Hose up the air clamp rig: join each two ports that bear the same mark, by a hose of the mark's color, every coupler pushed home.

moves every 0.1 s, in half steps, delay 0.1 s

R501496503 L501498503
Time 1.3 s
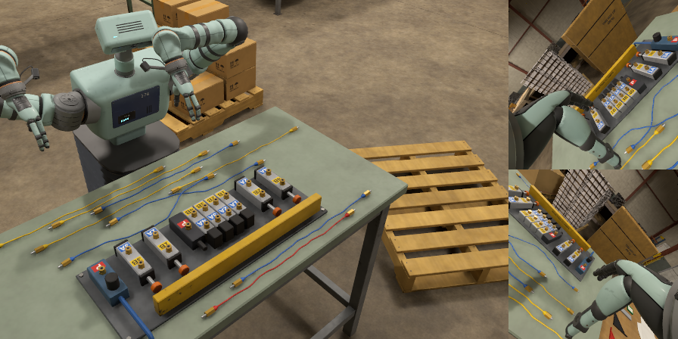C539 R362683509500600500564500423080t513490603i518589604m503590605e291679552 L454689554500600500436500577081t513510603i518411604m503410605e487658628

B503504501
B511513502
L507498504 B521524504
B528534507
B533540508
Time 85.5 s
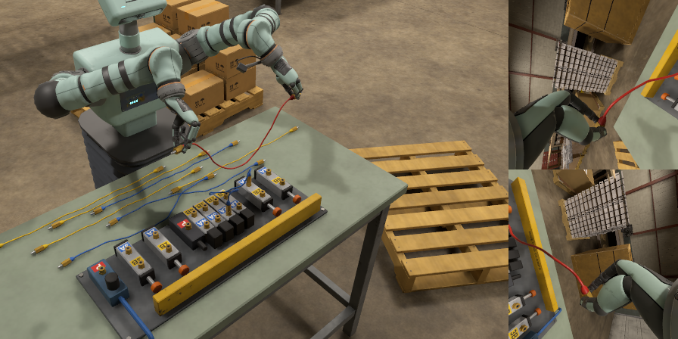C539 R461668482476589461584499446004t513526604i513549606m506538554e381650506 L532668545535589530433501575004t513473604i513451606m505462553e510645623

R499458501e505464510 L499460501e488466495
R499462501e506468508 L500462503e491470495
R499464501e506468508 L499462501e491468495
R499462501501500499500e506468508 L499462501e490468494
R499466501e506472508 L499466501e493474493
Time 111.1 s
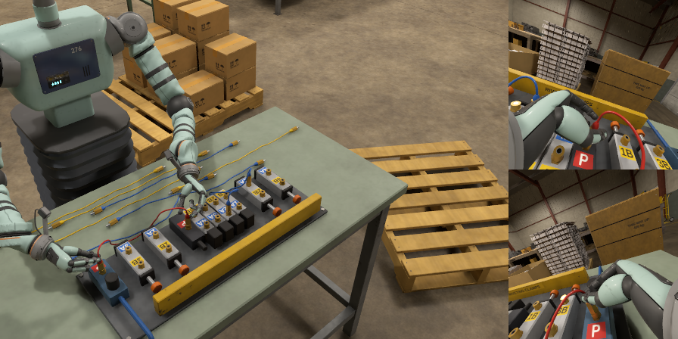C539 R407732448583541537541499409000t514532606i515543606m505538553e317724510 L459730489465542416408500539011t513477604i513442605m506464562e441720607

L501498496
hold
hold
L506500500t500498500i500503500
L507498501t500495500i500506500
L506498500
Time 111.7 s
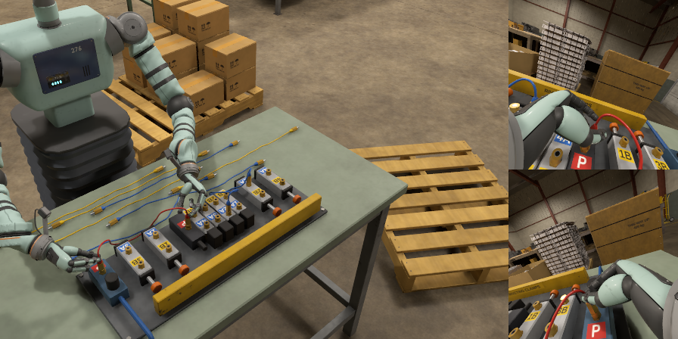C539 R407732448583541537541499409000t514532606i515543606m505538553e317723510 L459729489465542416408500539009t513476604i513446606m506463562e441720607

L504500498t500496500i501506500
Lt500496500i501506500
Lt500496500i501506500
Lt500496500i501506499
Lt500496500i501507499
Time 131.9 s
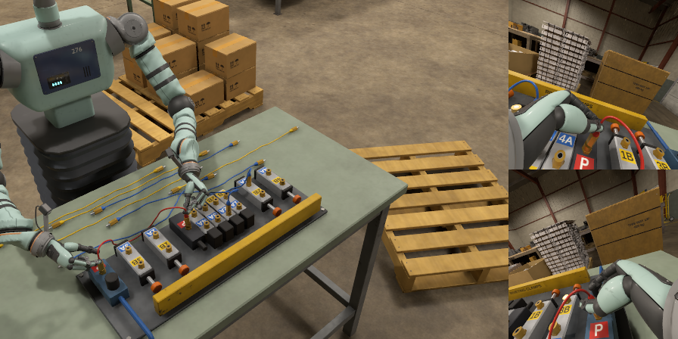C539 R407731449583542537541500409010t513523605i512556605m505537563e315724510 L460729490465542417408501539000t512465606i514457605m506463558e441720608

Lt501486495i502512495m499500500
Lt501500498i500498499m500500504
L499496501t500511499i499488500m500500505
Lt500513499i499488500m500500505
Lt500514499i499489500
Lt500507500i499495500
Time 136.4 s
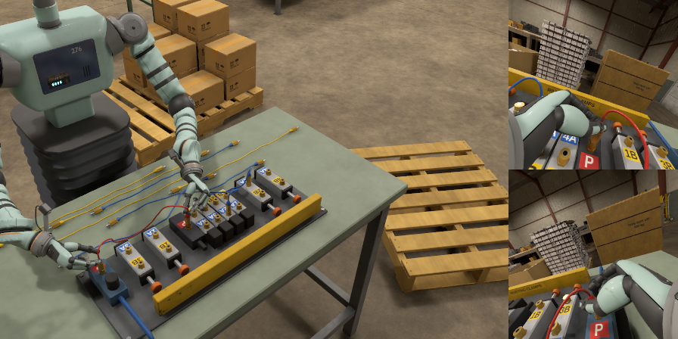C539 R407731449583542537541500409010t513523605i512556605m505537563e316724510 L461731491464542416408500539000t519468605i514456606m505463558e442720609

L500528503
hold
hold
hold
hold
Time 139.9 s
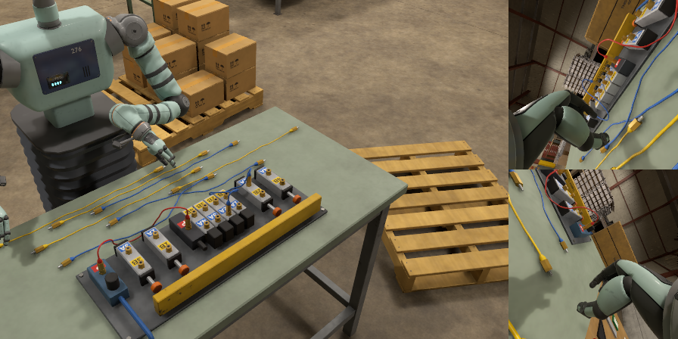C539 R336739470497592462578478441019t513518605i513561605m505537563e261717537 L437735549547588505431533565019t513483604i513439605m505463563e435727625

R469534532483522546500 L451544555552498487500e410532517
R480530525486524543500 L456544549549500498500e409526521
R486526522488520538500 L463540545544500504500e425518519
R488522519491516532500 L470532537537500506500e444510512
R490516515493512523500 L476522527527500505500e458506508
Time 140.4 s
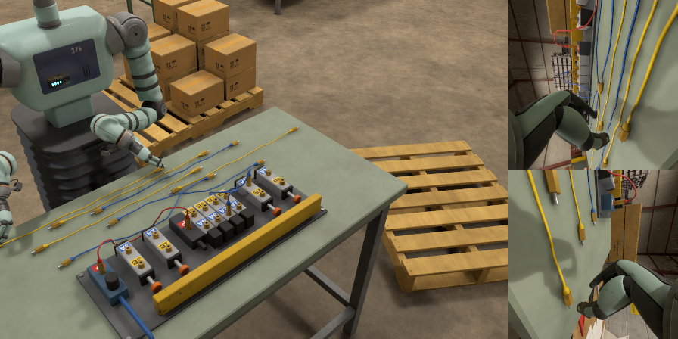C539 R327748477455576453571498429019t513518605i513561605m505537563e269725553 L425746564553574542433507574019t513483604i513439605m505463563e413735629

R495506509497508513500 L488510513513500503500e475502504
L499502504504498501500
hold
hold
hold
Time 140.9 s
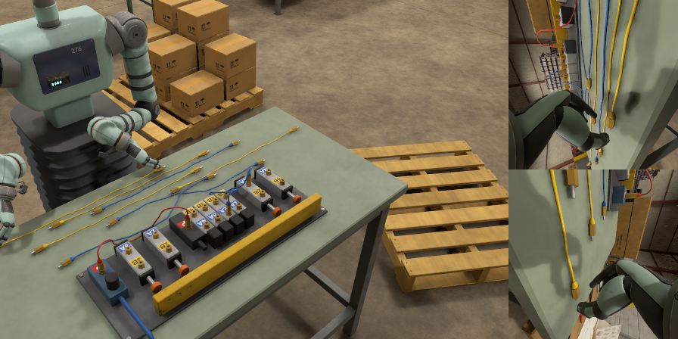C539 R326749478447571454567502426019t513518605i513561605m505537563e273727555 L423749566551570549432498574019t513483604i513439605m505463563e406736630

hold
R500498500
R501500499
L503498500
hold
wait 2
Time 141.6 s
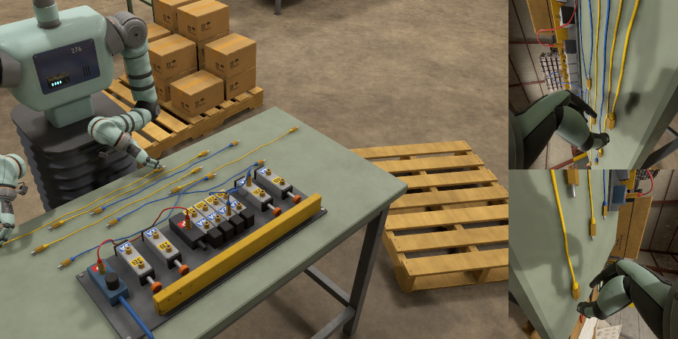C539 R326749478447571454567502426019t513518605i513561605m505537563e273727555 L423749566551570549432498574019t513483604i513439605m505463563e407736630

R503512505t500506500i500495500 L499516501500502500500t500496500i500504500
R505526510 L499532501
R505524507t500506500 L501528501i500504500
R503516503t500505500i500495500 L501518501499500501500t500497500i500504500
R501508501t500504500i500495500 L501510501t500497500i500504500
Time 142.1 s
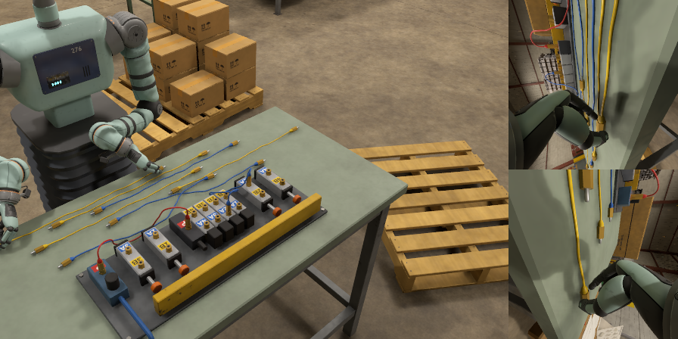C539 R326754479447571454567502426011t513523605i513557605m505537563e273727556 L423754566552570549433498574014t513479604i513443605m505463563e408736631

R500502500t500504500i500495500 Li500504500
Rt500504500i501495500 Lt500497500i500504500
Rt500501500i500498500 Lt500497500i501505500
Rt501506498i501494498m500500499 Lt500497500i501505500
Rt501512496i502488496m500500497 Lt500497500i501505500
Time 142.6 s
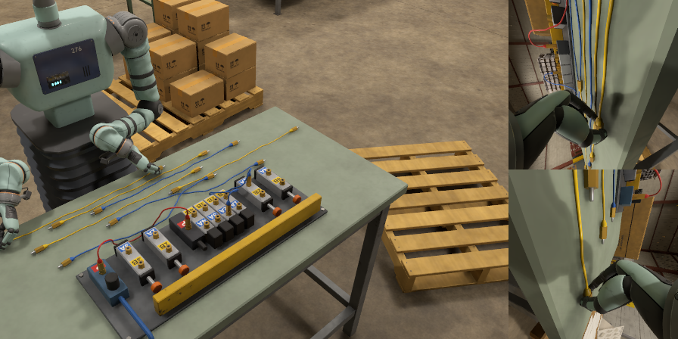C539 R326755479447571454567502426005t513526605i513552606m505537563e273727556 L423755566552571548433498574007t513475604i513447606m505463563e409735631

Rt502516494i503484494 Lt500497501i501506500
Rm500500497 Lt500498500i501505499
R504494501t501509497i501491497m500500497 L501496499499500501500t500492497i501510496m500500498
R518474492502502491500t501506498i500493498 L506480487492498506500t501486495i502516493m500500497
R536448481506504484500m500500497 L517460472484494510500i502512495
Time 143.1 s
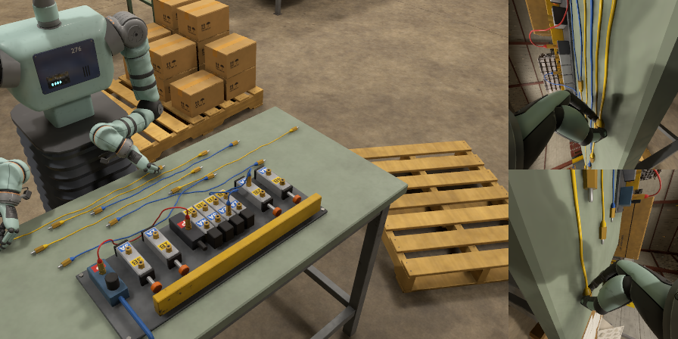C539 R327755479448572454567502426003t513528604i513551605m506537558e273727556 L423755566551572547433499574004t513474604i513451605m505463562e409735631

R561430476511506475500 L527440457472490513500t501492498i501506498m500500497e506498463
R583422475514508467500m500500497e599534454 L535426445466488518500t501494498i501503499m500500497e510496453
R600426484515508459500t501509498i501492498e598524440 L545428446462490519500t501492497i501505498e518492455
R609434492514506457500t501511497i502490497m500500498e584510430 L552434450459490520500t500490497i501508497m500500497e530490466
R610436496513506455500t501512496i502489496m500500498e569500422 L554438454457492521500t500490497i501510497e536488468
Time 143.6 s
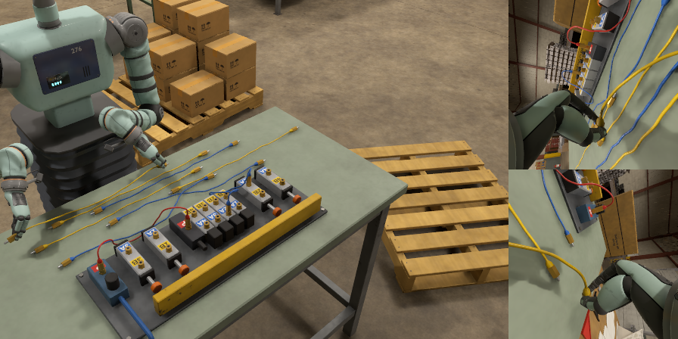C539 R349737474470589467561491421003t513528604i513551605m506537555e294734546 L432738552534590527425508566004t513473604i514451605m505463557e411735621

R609438498514506454500t501513496i502487495m500501498e563492422 L554438454456492520500t501488497i502512496m500500498
R609440498514506454500t501515495i502486494e562486430 L554440454457492518500t501487496i502513495m500500498
R609440498514506454500i503485494e558480437 L555440456457492518500t501486495m500500498
R608442499514506454500i501492497e559478448 L555440456456492520500t501484495i502515495m500500498e563476486
R609442498515506452500e555476450 L555442456456492520500m500499498e585468495
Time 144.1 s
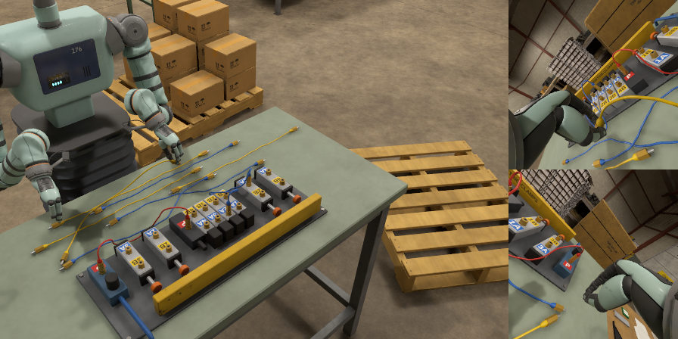C539 R381721473510598480549478416000t513535602i515543603m506538553e313732526 L446722537514598489418517554003t513473604i513452605m505463554e421731613

R610446493515508452500t500498502i499504503m500499510e552472450 L554446454457490521500e573468495
R611454483518510455500t500499502i500503502e551468452 L555450450459488522500
R607472461526512462500i500501502e558462455 L556466440463482524500
R604490440531514468500t500503501i500497501e555452447 L557488430469476526500
R586502442528512474500i500496500e541456456 L543506442477478523500
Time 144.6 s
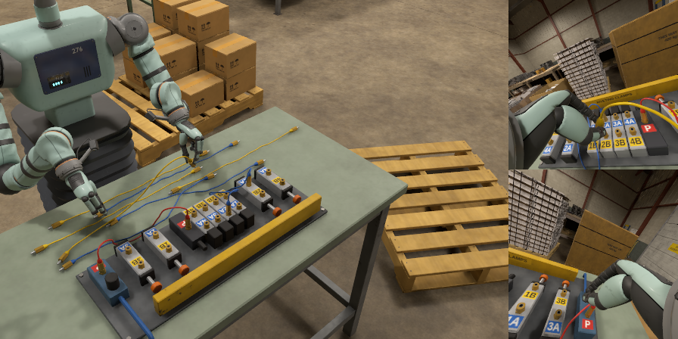C539 R413710467546589497531481407000t513534604i514546605m506537562e330723513 L462710520497589454408515536003t513473604i513451606m505462553e436723608

R539504468515506486500t500504499i500496499 L518510473488488511500
R504500493t501511496i502489496m500500498
Rt501506498i501494498m500500497 Lt502487496i503513495
Lt501492498i501508497
Rm500500497 Lt501494498i501506497
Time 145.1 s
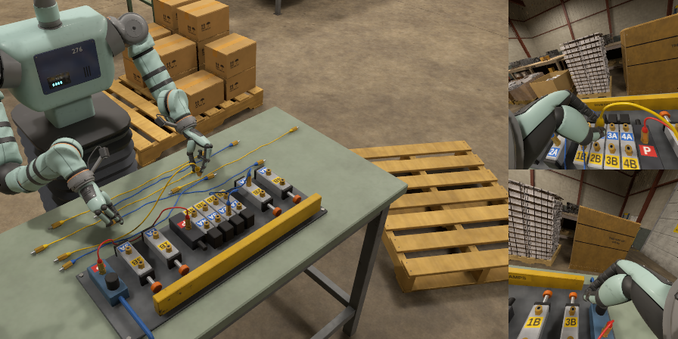C539 R422710461553585504526488404000t512536605i514544606m506537560e335717507 L466711514494585447404510527004t513473604i514451606m505462553e437721604

L501500499
Rt501505498i501495498m500500498 Lt501493498i501506498
Lm500500501
Rt500504498
Ri501496499
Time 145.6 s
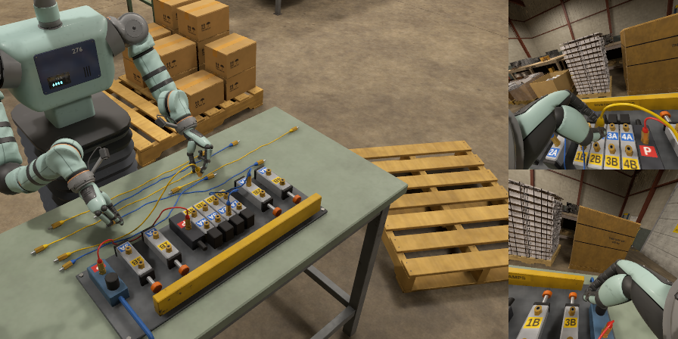C539 R422711461553585504526488404000t513535604i514544605m506537558e335717507 L466712514494585447404510527005t513474604i513451605m505462553e437721604

hold
hold
R483502504495498512500t501503499
R464506508490494523500t500497500i499502500m500500501
R447510515486492533500t500487501i499512501m500499503
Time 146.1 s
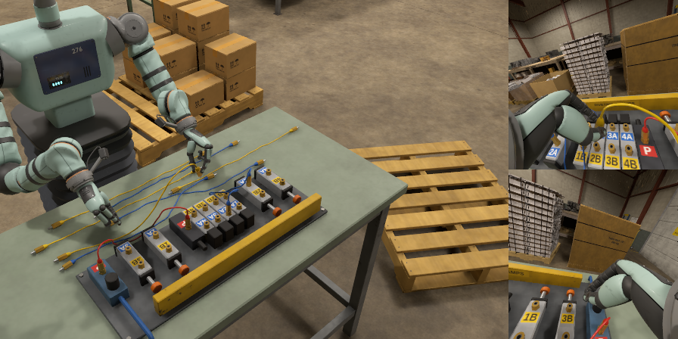C539 R419711461548588502528487405000t512535604i514544606m506537558e335717507 L466712514494585447404510527004t513473604i513451605m505462553e437721604

R434514517484490542500t500482500i498518500m500500504
R429518517483490546500i499516500m500500504
R429520517482490548500
R433528518480490549500i500503500
R440538519480490549500e469510502
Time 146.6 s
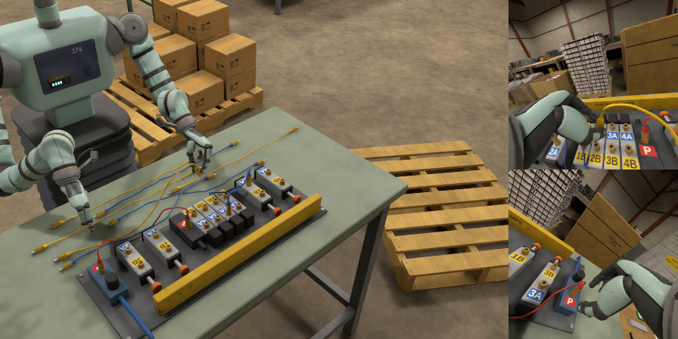C539 R400717465510599489542486411019t512518604i513562606m506537562e328720508 L466712514494585447404510527004t513473604i513451605m505462553e437721604

R448550523480490549500e466508502
R455558524480490549500t500501500i500499499
R458562524482490548500
R456566523482490548500
R457568518484490545500
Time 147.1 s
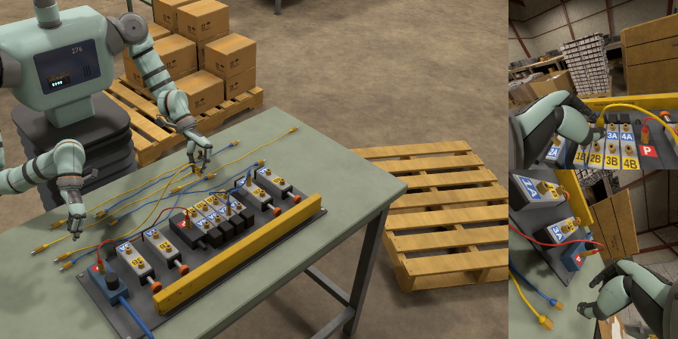C539 R385733470467589469556492418018t512517604i513561605m506537562e319723509 L466712514494585447404510527004t513473604i513451605m505462553e437721604

R461566514487492539500e471500496
R466558508489494530500
R473546503491494522500
R486526501495496512500
R496506502
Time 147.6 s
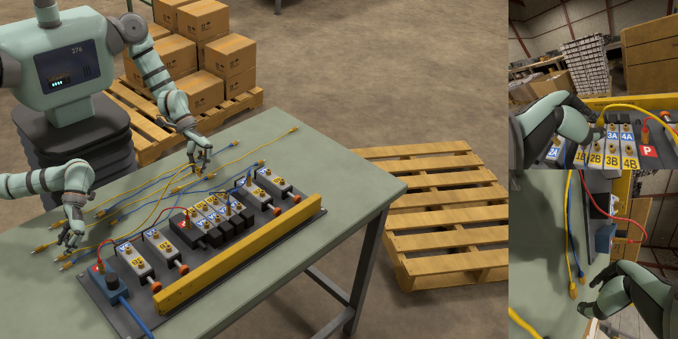C539 R375749471445571456563501422018t513518604i513561605m506537562e311723509 L466712514494585447404510527004t513473604i513451605m505462553e437721604

hold
hold
hold
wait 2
R500514503t500504500i500496500
R503530503
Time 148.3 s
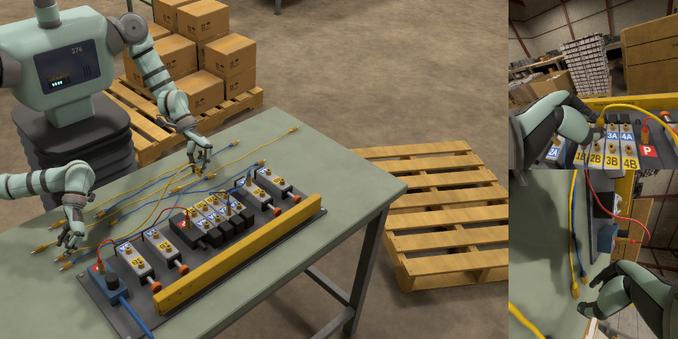C539 R375749472445571456563501422018t512518604i513561605m506537562e311723509 L466712514494585447404510527004t513473604i513451605m505462553e437721604

R501526501500502500500t500504500
R500518503t500504500i500496500
Ri500496500
R499500501t500503500i500496500
Rt500503500i500496500
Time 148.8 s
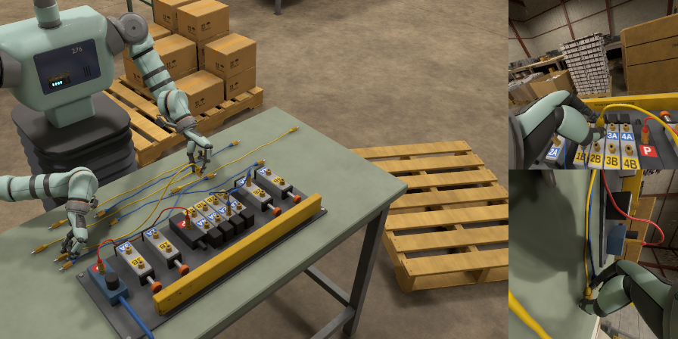C539 R376755472444571457562502422009t513524604i513555605m506537562e312724510 L466712514494585447404510527004t513473604i513451605m505462553e437721604

Rt500503500i500496500
Rt500504500i500496500
Rt500499500i500499500
Rt501506498i501494498m500500499
Rt501512496i502489496m500500497
Rt502516494i503485494
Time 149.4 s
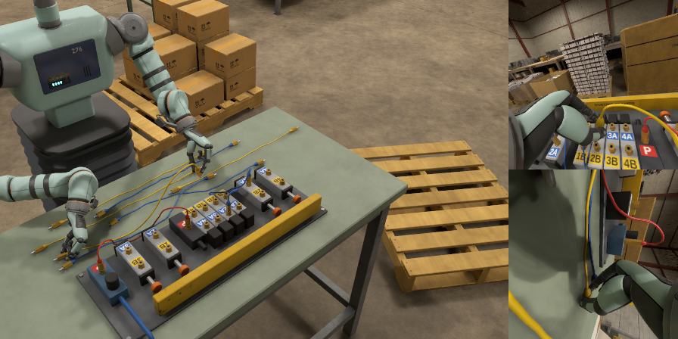C539 R376755472444571457562502422006t513525604i513551605m506537562e312724510 L466712514494585447404510527004t513473604i513451605m505462553e437721604

Rt501515495m500500497
Rm500500497
R497498503
Rm500500497
hold
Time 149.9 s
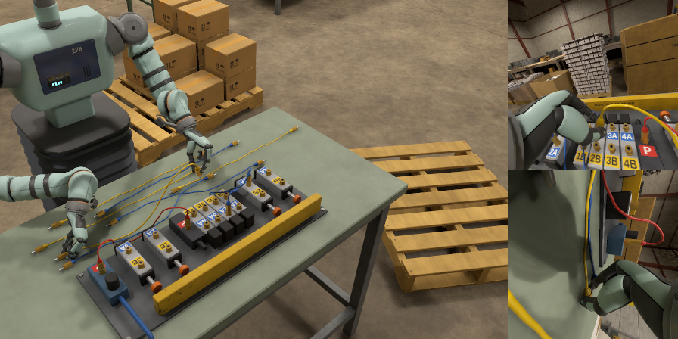C539 R376755472444571457562501422003t513527604i514550605m506537558e311724510 L466712514494585447404510527004t513473604i513451605m505462553e437721604

hold
R485478516504502493500m500500498 L485506516
R475456531507504483500e468510518 L471516533499500501500
R491434532512508471500e487512521 L456522549
R519416524518512462500t502515495m500501498e522516527 L446530559499498501500
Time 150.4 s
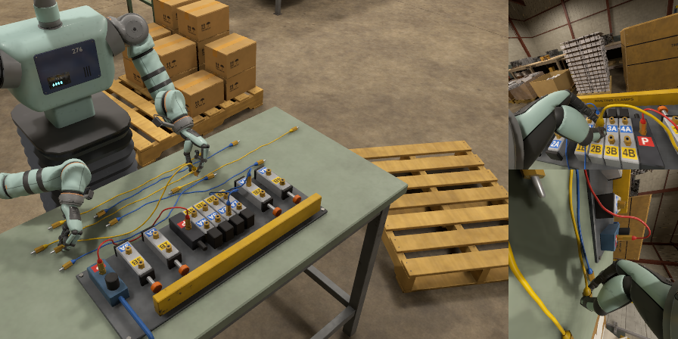C539 R373749476450578461561499421003t513527604i514550605m506537555e307725512 L462715519494584447404510527004t513473604i513451605m505462553e435724607

R549408511520514456500e557512523 L442536566499498501500t500492497
R572408500518514455500e583504515 L442538566497500503500t500490497i501508497
R579410498518514455500e594496511 L448528558496498504500t501488497i502510497m500500499
R578412497518514455500e593486510 L462512543493496505500t501487496i502512496
R576412495518514455500e579472489 L496480504493496505500t501486495i502513495e497500497
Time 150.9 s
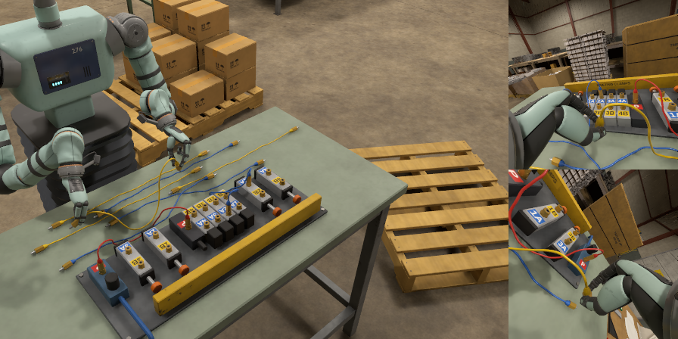C539 R391726478485597483548492412003t514528604i514550605m506538553e324727518 L447723535493582443404509525004t513472604i513450605m505462553e423732625

R575416491518512455500e554458457 L532452461492496506500t501488496i502512496e544480448
R576440471520512453500e526454437 L550442440493494507500t501490497i502511497e556470427
R576466447520514453500e509458441 L555446434492494506500t501492497i502509497e546468426
R575484430520514453500 L558462431490496505500t501490496i501511496e540468439
R576496423518514452500 L560482433490496505500t501488496i501513495e540468452
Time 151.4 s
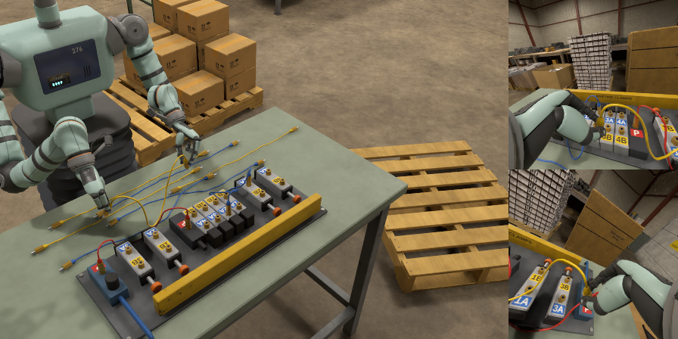C539 R414710470526596502532493406003t514528604i514550605m506538553e338716508 L458712522491577437402505520004t513473604i514451606m505462553e430727614

R570510423517514451500 L553514443490494505500t502486495i502513495e531476477
R561530434517512454500 L543546458490494505500t502484494i503514494e508492494
R534560458513510461500 L524562479492496503500e491508510
R507582483508510470500 L507568495495496503500e489514522
R494576498506508478500 L499558501496498502500
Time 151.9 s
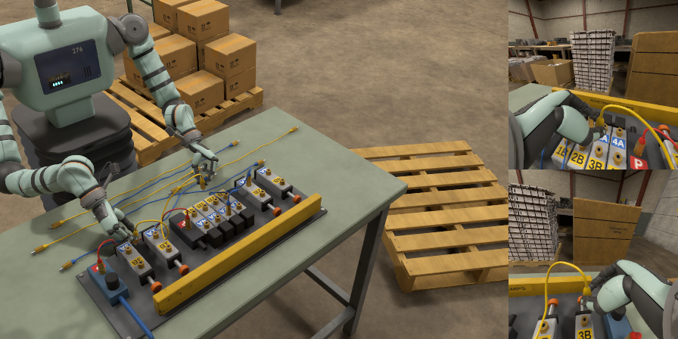C539 R431719454562577512519499402003t514528604i514550605m506538553e338712502 L469722510490572431401501515003t513472603i515451605m505462553e435723608

R493558502505504486500 L497542503496498502500t501490497i500510497
R496532502502502491500 L499522504t501494499i499506498
R499510501
L499500501m500500501
L499498501
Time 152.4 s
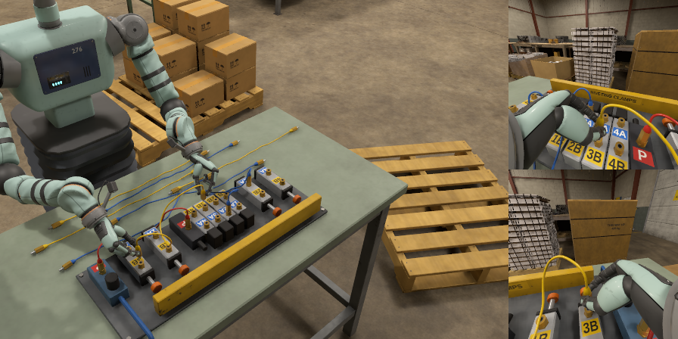C539 R431730454570571512516501401003t514528604i514550605m506538553e333718507 L469730510490571430401500514004t513473604i513450605m505462553e433726612

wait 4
L497496503
hold
hold
L499496501
hold
R499498501 L499498501499500499500
R499504499497500495500 L503504500490500496500
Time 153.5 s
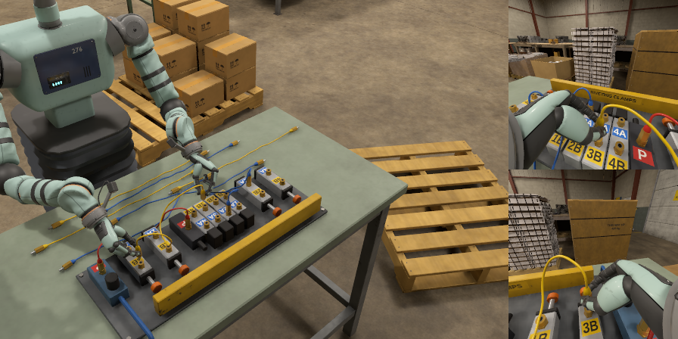C539 R431730454570571512516501401003t514528604i514550605m506538553e333718507 L469730510490571430401500514004t513473604i513450605m505462553e433726612

R500510497494500492500 L506512500480500496500
R499514499 L501514501484500497500
R499510501 L499510501
R499504501 L499506501
R499500501 L499502501
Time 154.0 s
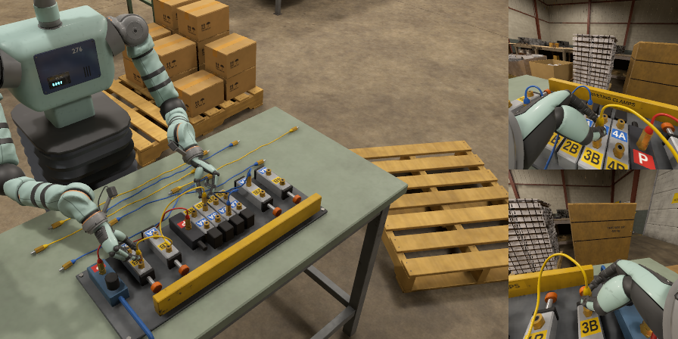C539 R431733453572569510516497401003t514528604i514550605m506538553e332719508 L470733509492563423401504514004t513473604i513450605m505462553e432727616

hold
hold
R499502501500494500500t502517494i501484494 L501500501501508501500t500492497i501508498
R500504500501486501500t503520492i502482492 L501504501501514501500t500490497i501509497
R500506500500484503500i503481492 L501508501501516501500i502510497
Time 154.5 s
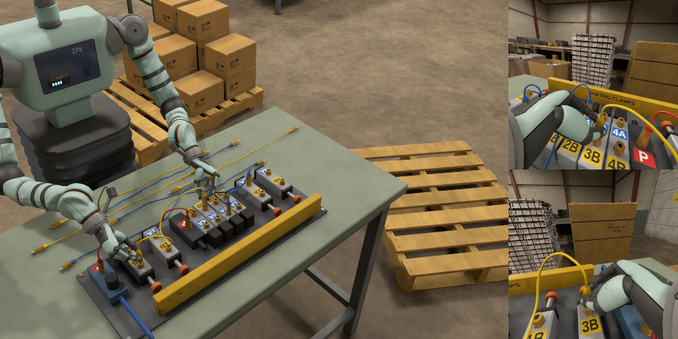C539 R431734453572568511518497402003t514528604i514550605m506538553e331719507 L470734509490564424401504516004t514473604i513450605m505462553e434727617

R500510500500488500500t501521492 L501510501501512501500t500489496i502512496m500500499
R500510503500504500500 L500508500500496500500t500487495i502514495
R499508504501522501500 L497506500500478500500t500485494i502516494
R499508504501530501500i501480491 L496504502500470500500t500483494i503518493e453518475
R499508504499528501500e517514529 L494504500500472500500t501481493i504520492e468510479
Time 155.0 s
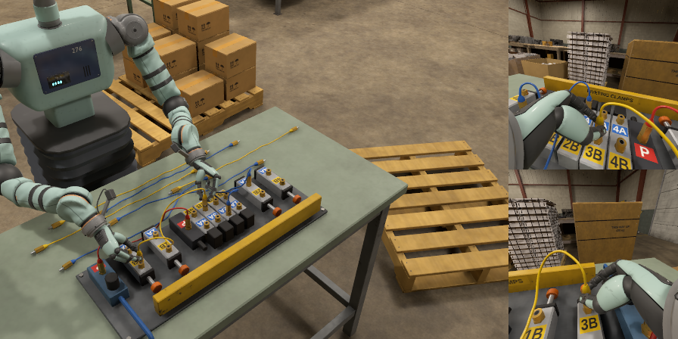C539 R431735453572569512518498402002t517529604i517550605m506538553e331718507 L470735510489564424401503517003t514471603i513450605m506462553e433727617

R501506501499506501500 L499504499501494501500t501480492i505523490
R503506500500484500500 L501504499501516501500i504523490
R501504501500484500500 L503502500500516500500
R500502503t498519492
R500500503501498501500
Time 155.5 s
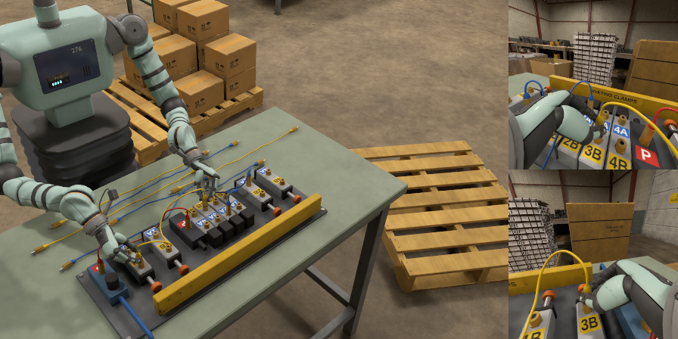C539 R431735453572569509515497401002t518529604i513550605m506538553e331719507 L470735510491564423401503514002t515471604i514451606m506462552e434727617

L497500500
Rt497519492
hold
R500502503t497514495i503484494 Lt499484494i501517493
R500500503t499505498i501494498 L499498501t499494498i500506498
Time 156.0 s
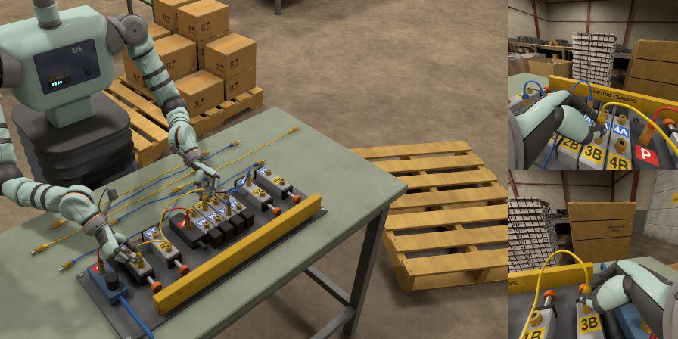C539 R431735453572569510516498401002t517529604i513550605m506538553e331718507 L470735510491564424401503514002t515471604i515451606m506462552e434727617

R499498501t500499500i500501500 L499498501t500501500i501500500
R499498501i500501500 L499498501t501501500i501499500
Rt500499500i500502500 Lt501502500i501498500
R499496501t500498500i500502500 L497494500t500502500i501498500
R499492501500500497500 L497492500499500501500t500503500i501497500
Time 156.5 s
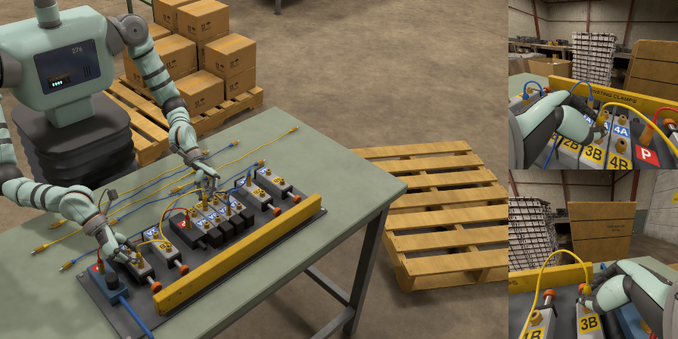C539 R431735453572569510516498401005t517527604i513552605m506538553e331718507 L470735510491564424401503514006t515474604i514449606m506462552e434727617

R496480502503500487500 L500480500492500503500
R496470502506500476500t499499500m500499502 L501470501483500504500t499501500i499497500m500501503
R496474502507500471500t498498500i500501500m500499506 L500472503482500505500m500501506
R496482502507500474500t497498500m500498506 L499480504482500505500t498500500i498499499m500501507
R497490500t497498500i500501500m500500503 L499488501m500501506
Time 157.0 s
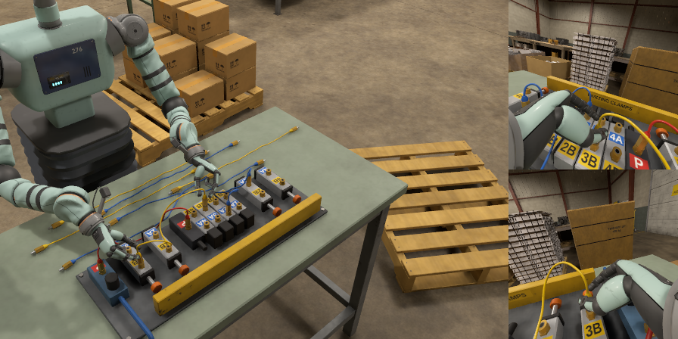C539 R431731453581557512516499401007t516525604i513554605m506537555e328720508 L470730509489556418401501514009t515476604i514445606m506463555e433727618

R499496501501500496500m499500502 Lm500500502
Rm499500502 Lm500500502
Rt499500500 Lm500500502
R499496501m500500502
Rm500500502
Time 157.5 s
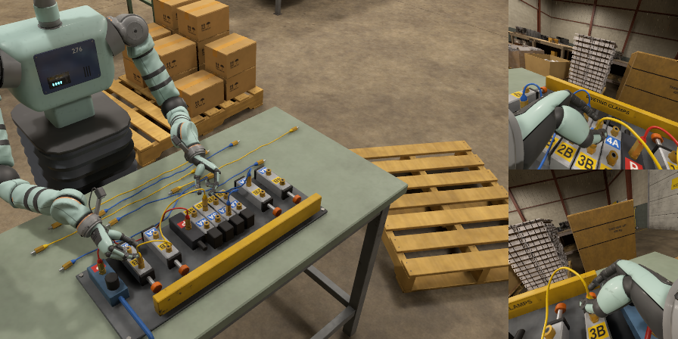C539 R431729453585552513516500401009t513523604i513555605m505536560e327720508 L470729509488552415401501514009t513476604i513445605m506464561e433727619

Rt499502500i499499500m500501502 Lt500499500i500501500
Rt500504500i500497500 L499498504499500501500t499496500i500504500
R499496501
Rt500503500i500496500m500500501 Li500504500
Rt500503500i500496500 Lt500497500i500504500
Ri500496500 Lt500497500i500504500
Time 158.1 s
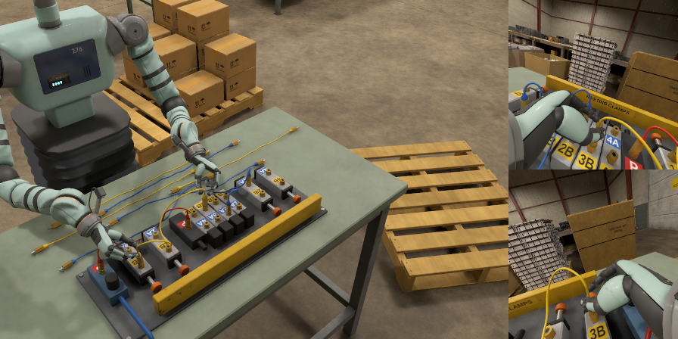C539 R431729453585552513516500401005t513527604i513552605m505537562e327720508 L470729510488551415401500514004t512473604i513448605m506464562e433727619

Rt500503500i501496500 Li500504500
Rt500503500i501496500 Lt500497500i500504500
Rt500503500i501496500 Lt500497500i500504500
R500496503t499503500i500496500 L499500501t500497500i501505500
R500496506t499503501i500495500 L499504501t500497500i501505499e506498502
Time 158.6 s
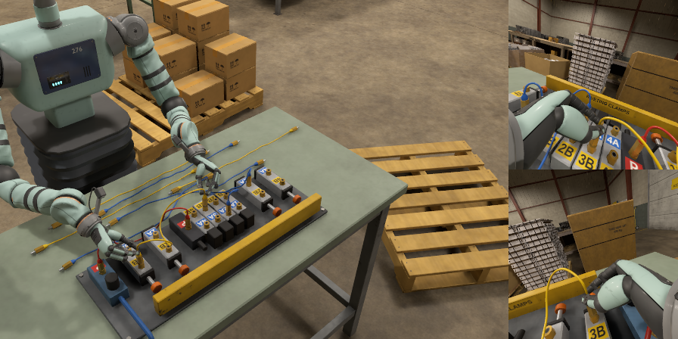C539 R431729453585552513516500401000t513531604i514547605m505537563e327720508 L470729510488551415401500514000t513469604i514454605m506464562e433727619

R500500506t499504500i500495499 L497506500t500496500i501506499
R502504504t500505500i501494499 Li501506498
R500514503t500507499i501494498 L500504500t500494498i501508497
R497524500t500507498m500500499 L504506498t500492497i501510497m500500498
R496530499t500515495i502487495m500500498 L505506497
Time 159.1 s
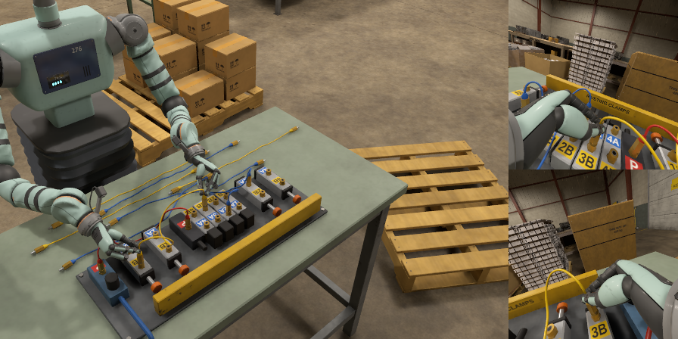C539 R431730454585551513516500401000t513532606i514544606m505537563e328721509 L470730510488551415401500514000t513468605i514456606m506464562e434727620

R497534497i502486495m500500497 L505506497m500500498
Rt500512496i501491497 Lm500500498
R501530496m500500497
hold
hold
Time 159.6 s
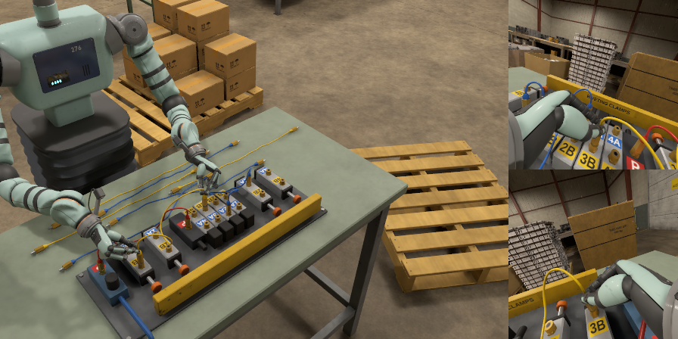C539 R430731455586549513516499401000t514531606i515543606m505537559e327721509 L470730510488551415401500514000t513470605i514457605m506464559e434727619

hold
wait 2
R504510501
R505492507
R506492505 L504506496
R506494502t501514496i502489496
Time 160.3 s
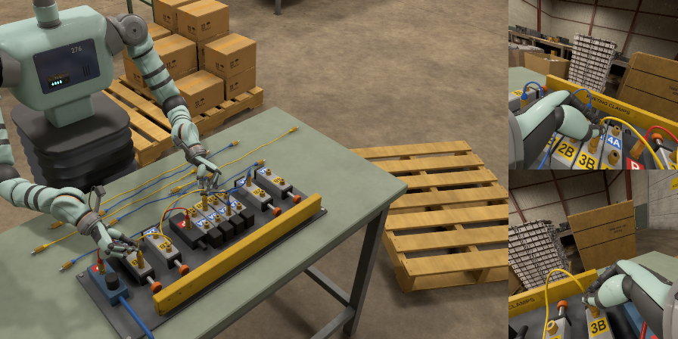C539 R430729455585551513515500401000t513531605i514544606m505537558e327721509 L471730509488551415401500514000t513470605i514457605m506464559e434727619

R503496503t501515495i502488495m500500499
R503498500t501516495i503487495
R504500496t501516494i503485494m500500498
R504502496t500517494i501483493
R500512497t499512495i498488495m500500498
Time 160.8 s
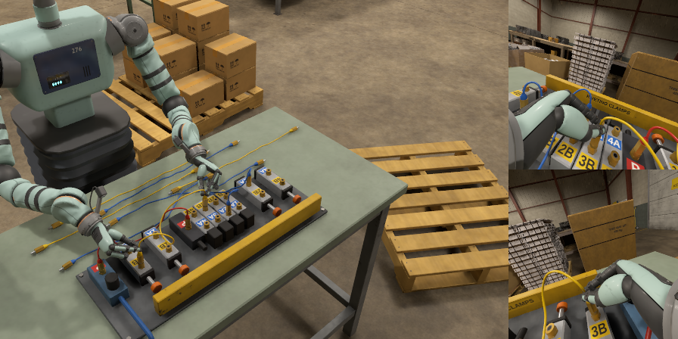C539 R431729454585551513516500401000t513535605i516543606m505537557e328721509 L471730509488551415401500514000t513470605i514457605m506464559e434727619

R497524497t501513495i501486494m500500498
R498528496t500515494i500485493m500500498
R500532494t499516493i500483492m500501498
R498528496500500503500t498513495i497487494
Rt498508498i498491497m500500501
